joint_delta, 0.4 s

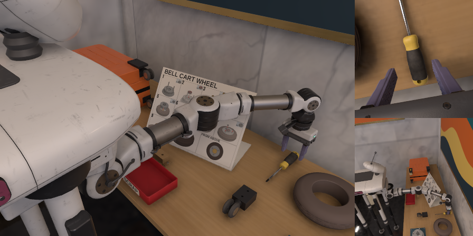R joints 1 92 96 38 84 88 148, 904 -236 59, 0 0 -100, 11 99 0, 60. Torso joints 562. Base. Camera 16 -473 745, 61 57 -55, 68 -74 0

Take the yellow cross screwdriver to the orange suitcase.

R517466509457509470520500 B500500500
